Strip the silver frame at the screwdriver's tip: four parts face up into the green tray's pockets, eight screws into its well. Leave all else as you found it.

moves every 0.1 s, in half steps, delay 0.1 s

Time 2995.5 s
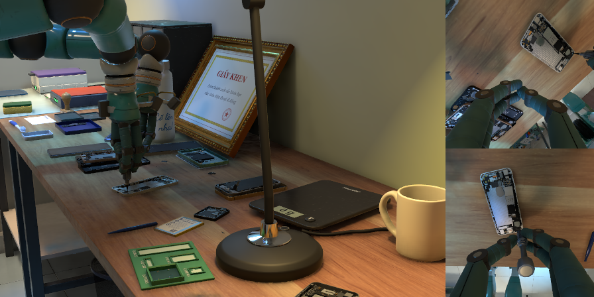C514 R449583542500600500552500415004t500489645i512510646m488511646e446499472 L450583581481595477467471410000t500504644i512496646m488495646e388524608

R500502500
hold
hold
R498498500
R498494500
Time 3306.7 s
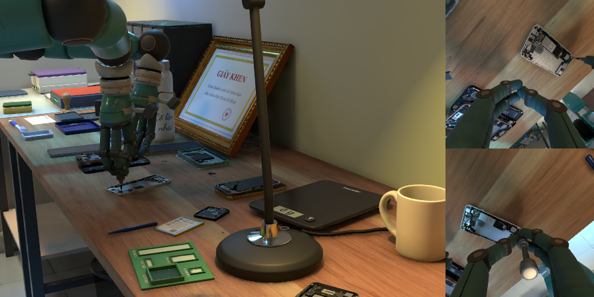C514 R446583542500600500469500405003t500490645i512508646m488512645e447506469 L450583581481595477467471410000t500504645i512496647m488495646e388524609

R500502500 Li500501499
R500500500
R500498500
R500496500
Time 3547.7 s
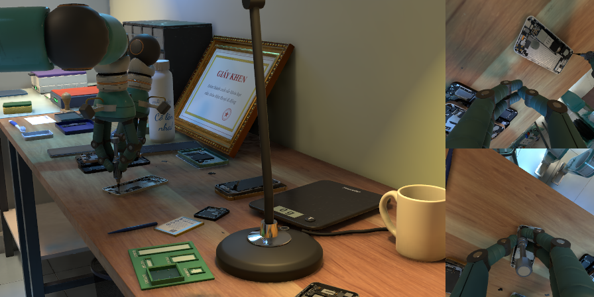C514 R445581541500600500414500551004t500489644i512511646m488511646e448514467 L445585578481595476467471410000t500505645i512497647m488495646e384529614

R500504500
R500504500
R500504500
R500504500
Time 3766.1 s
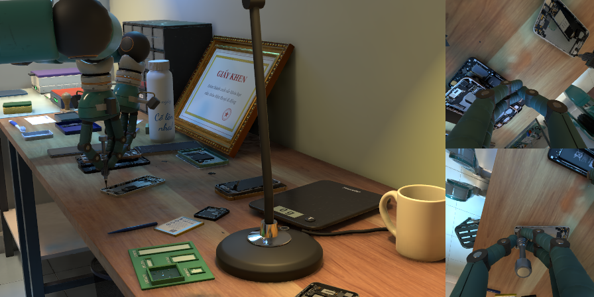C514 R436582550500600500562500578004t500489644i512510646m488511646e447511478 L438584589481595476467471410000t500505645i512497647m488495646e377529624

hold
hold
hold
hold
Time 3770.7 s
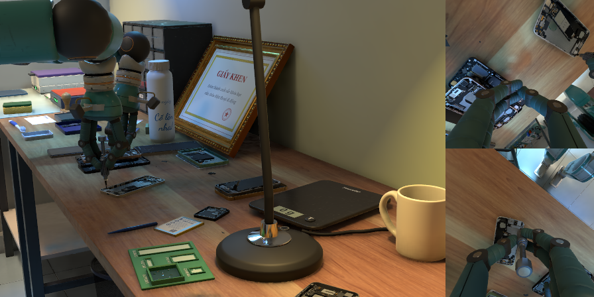C514 R437583550500600500409500542004t500489645i512510646m488511646e447512477 L438584589481595476467471410000t500505645i512497647m488495646e377529624

hold
hold
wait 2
R500500498
R500496498
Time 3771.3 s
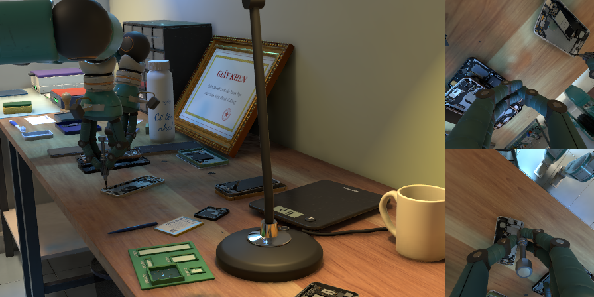C514 R437583550500600500409500542004t500489645i512510646m488511646e447512477 L438584589481595476467471410000t500505645i512497647m488495646e377529624

R500496500
R498496500
R498500500e500494500
R500502500e500494500
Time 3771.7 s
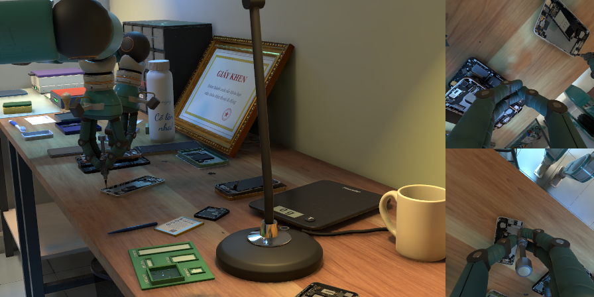C514 R437582550500600500409500542004t500489645i512510646m488511646e447512477 L438584589481595476467471410000t500505645i512497647m488495646e377529624

R500504500
R500504500
R500506500
hold
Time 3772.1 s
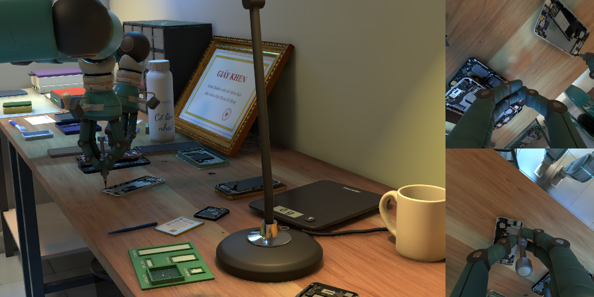C514 R437582550500600500409500542004t500489645i512510646m488511646e447511477 L438584589481595476467471410000t500505645i512497647m488495646e377529624

hold
hold
hold
hold
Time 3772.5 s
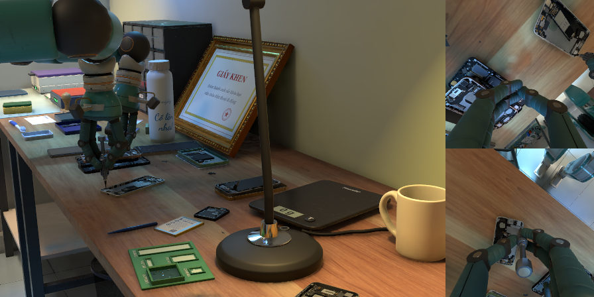C514 R437582550500600500409500542004t500489645i512510646m488511646e447511477 L438584589481595476467471410000t500505645i512497647m488495646e377529624

hold
hold
hold
hold
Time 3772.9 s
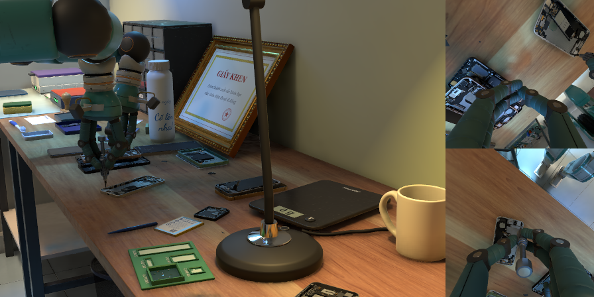C514 R437582550500600500409500542004t500489645i512510646m488511646e447511477 L438584589481595476467471410000t500505645i512497647m488495646e377529624

R500506500500470500500
R500506500498440500500
R500504502498416500500
R500504502500404500500e500500500
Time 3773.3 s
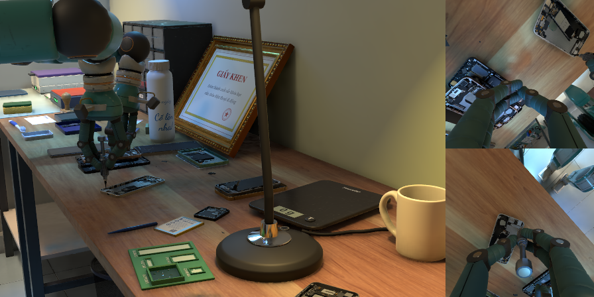C514 R437583550500600499401500515004t500489645i512510646m488511646e447512478 L438584589481595476467471410000t500505645i512497647m488495646e377529624

R500506502500398502500
R500504502498396500500
R500504502498394500500e499500506
R498504502500396500500
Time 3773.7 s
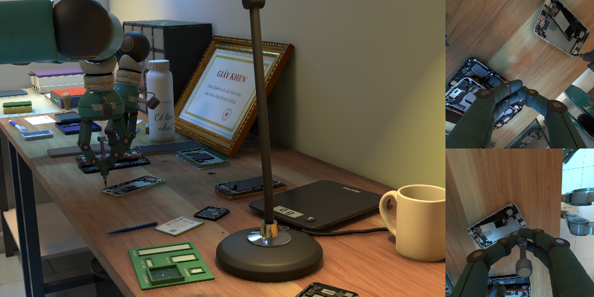C514 R437583551500600499412500452004t500489645i512510646m488511646e447512478 L438584589481595476467471410000t500505645i512497647m488495646e377529624

R498504502500396502500
R498504502500402500500
R498504500500438500500e500498502
R498504500500476500500
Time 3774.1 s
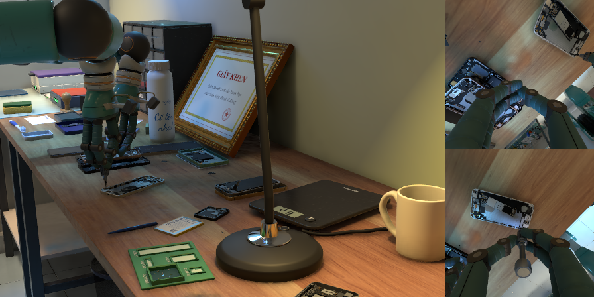C514 R437583551500600500468500405004t500489645i512510646m488511646e447512479 L438584589481595476467471410000t500505645i512497647m488495646e377529624

hold
hold
hold
hold
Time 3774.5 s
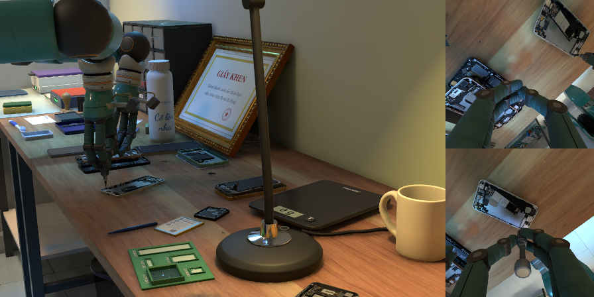C514 R436583551500600500478500402004t500489645i512510646m488511646e447511479 L438584589481595476467471410000t500505645i512497647m488495646e377529624

hold
R500502500
R500496500
R500488500
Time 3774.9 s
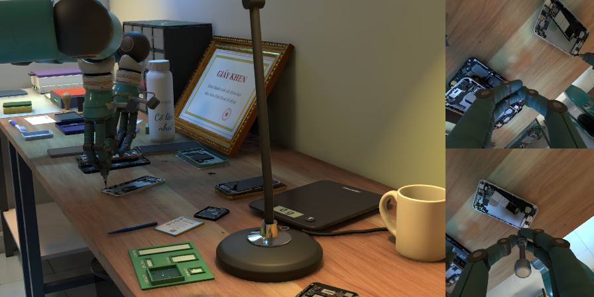C514 R436582551500600500478500402004t500489645i512510646m488511646e447511479 L438584589481595476467471410000t500505645i512497647m488495646e377529624

R502482500500506500500
R502488500500542500500
R502494498500580500500
R502500498500600500500e500496498
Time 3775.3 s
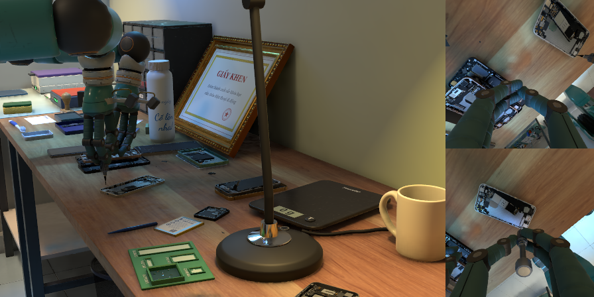C514 R436580551500600499458500409004t500489645i512510646m488511646e447510478 L438584589481595476467471410000t500505645i512497647m488495646e377529624

R502500498500602500500
R502500498500602500500
R502500498500604500500e500494498
R502500498500604500500
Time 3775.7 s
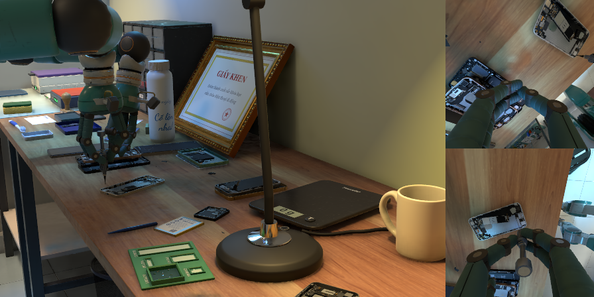C514 R437580551500600499407499462004t500489645i512510646m488511646e447510478 L438584589481595476467471410000t500505645i512497647m488495646e377529624

R500500498502602498500
R499502496500602500500
R499500496500602500500
R498500498500604500500e500492498
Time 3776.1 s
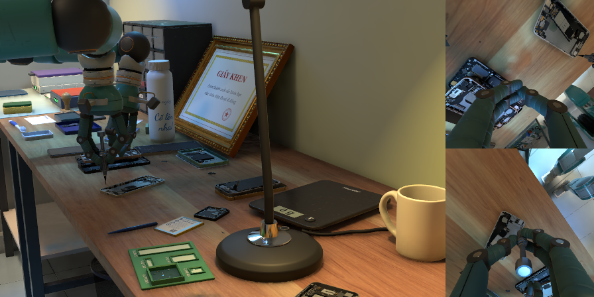C514 R437580550500600500407500536004t500489645i512510646m488511646e447510477 L438584589481595476467471410000t500505645i512497647m488495646e377529624

R496498499500604500500
R498498498500602500500
R498500498500602500500
R498500500500602500500e500494500
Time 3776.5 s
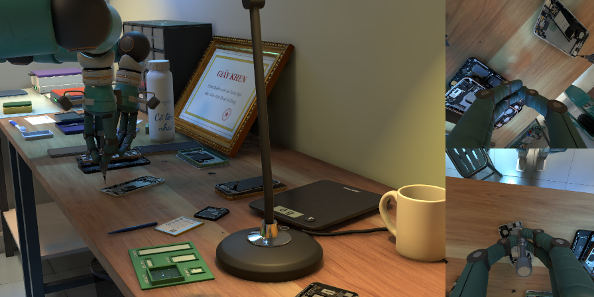C514 R436580550500600500457500590004t500489645i512510646m488511646e447509477 L438584589481595476467471410000t500505645i512497647m488495646e377529624

R498500500500602500500
R498500500500604498500
R496500501500604500500
R496500501500602500500e499492504
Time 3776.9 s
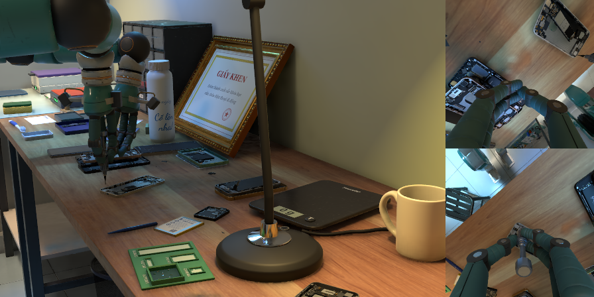C514 R436580550500600499522501598004t500489645i512510646m488511646e447508477 L438584589481595476467471410000t500505645i512497647m488495646e377529624

R498500502500602500500
R499500504500604500500
R498500502500596500500
R498500500500560500500
